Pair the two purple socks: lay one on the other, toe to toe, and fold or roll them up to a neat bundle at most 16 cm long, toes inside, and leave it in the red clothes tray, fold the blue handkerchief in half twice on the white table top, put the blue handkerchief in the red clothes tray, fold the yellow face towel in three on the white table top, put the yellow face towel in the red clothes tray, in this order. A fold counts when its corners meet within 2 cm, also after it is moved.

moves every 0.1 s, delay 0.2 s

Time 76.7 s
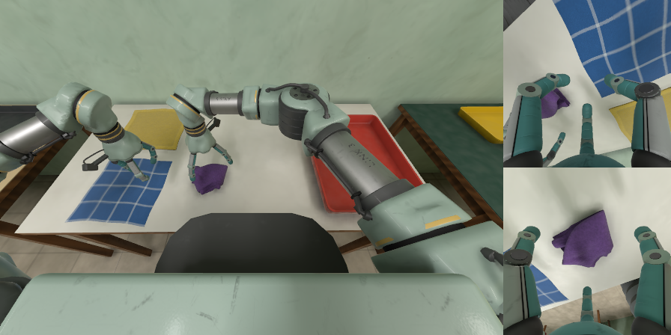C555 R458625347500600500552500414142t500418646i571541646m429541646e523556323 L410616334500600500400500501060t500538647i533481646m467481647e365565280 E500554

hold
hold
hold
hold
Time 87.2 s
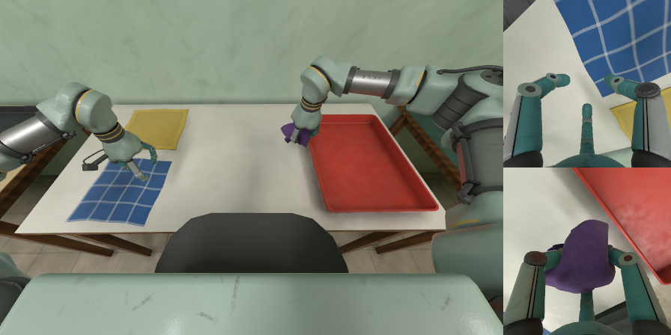C555 R551612367506598517527515405023t500476645i516506645m485508645e603545314 L410616334500600500400500501060t500538647i533481646m467481647e364565280 E500554

R573501518506510499500
R573501518506509499500t500503499i491498497m508496497
R573501518506509499500t500502500i493499498m506497498
R573500518506509498500t500501500i494500499m505498499
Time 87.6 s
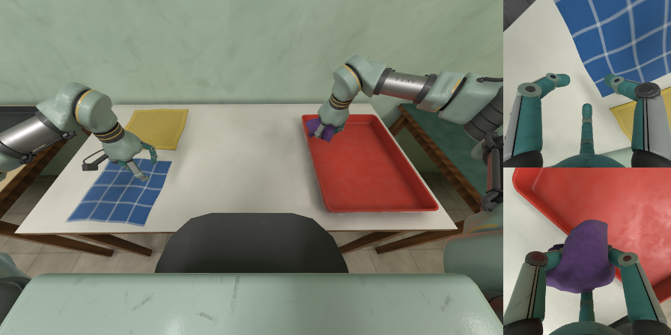C555 R572612373509597521518519404023t500476645i516506646m485508646e611546308 L409616334500600500400500501060t500538647i533481646m467481647e364565280 E500554

R573502518506509498500t500501500i495500499m504498499
R572505518505509498500t500501500m504498499
R571512518505508499500i495500499m504498499
R568519517504506499500t500501500i496500499
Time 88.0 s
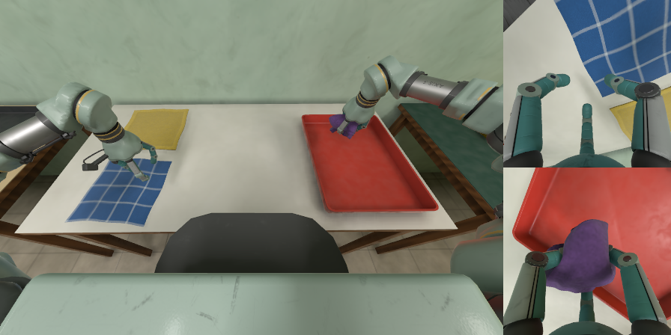C555 R599614380513595527508526404026t500475646i517507647m483509647e620549299 L409616334500600500400500501060t500538647i533481646m467481647e364565280 E500554

R566529516503504499500m504498499
R561536515t500501500
R555543514
R547545512501501500500
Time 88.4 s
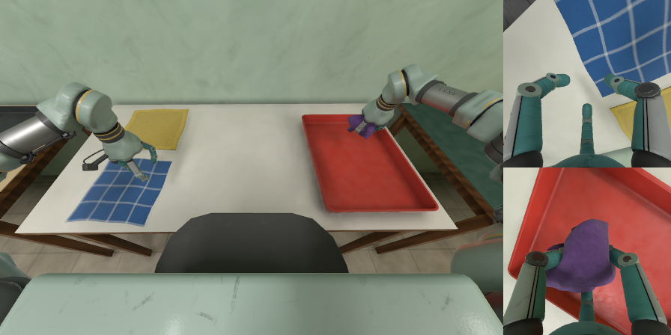C555 R618620385515595529503529404027t500475647i517508647m483509648e621553298 L409616334500600500400500501060t500538647i533481646m467481647e364565281 E500554

R533543507
R518536503
R506523500
R501510499501500499500
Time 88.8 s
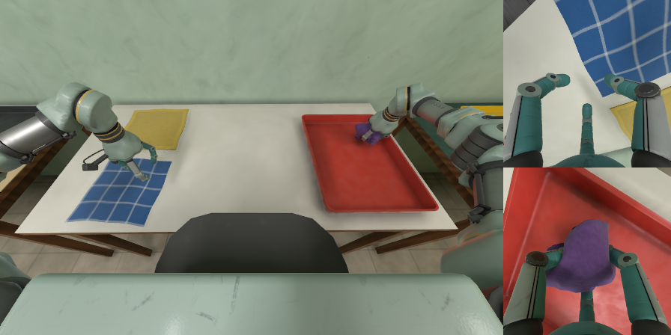C555 R633637388515595529502529404027t500474647i517508647m483509648e615564303 L409616334500600500400500501060t500538647i533481646m467481647e364565280 E500554

hold
hold
hold
hold
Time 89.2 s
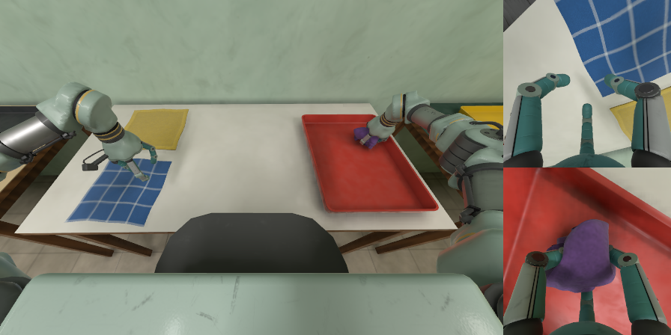C555 R634640389516594530502530404027t500474647i517508647m483509648e614566303 L409616334500600500400500501060t500538647i533481646m467481647e364565280 E500554

hold
R498498499
hold
hold
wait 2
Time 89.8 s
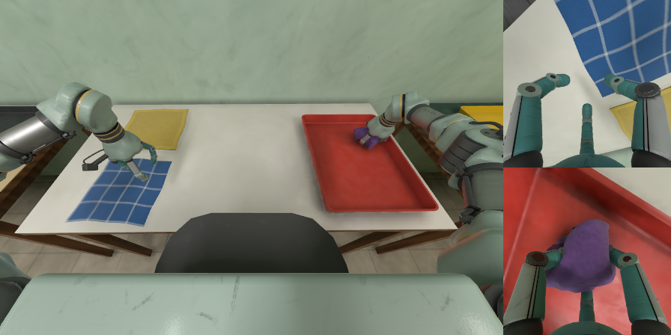C555 R634640389516594529502530404027t500474647i517508647m483509648e614566303 L409616334500600500400500501060t500538647i533481646m467481647e364565280 E500554

R499496498t500497501i500502500m500501500
R499494498t500483502i515511502m485509502
R499488496t500468500i531520500m468519500
R498481494t500467498i534521498m465520498
R494467489t500478498i526515497m474515497
R489455482500502501500
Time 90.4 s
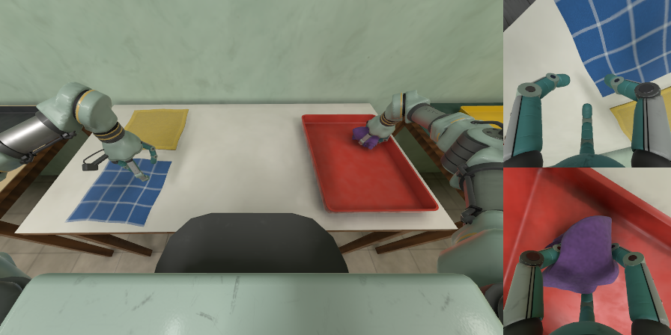C555 R633639389516594529502530404057t500458649i530517649m470517649e615565303 L409616334500600500400500501060t500538647i533481646m467481647e364565280 E500554

R479450473499507503500i505503499m495503499
R469454464498514505500
R458466459496521506500
R451479457495526507500
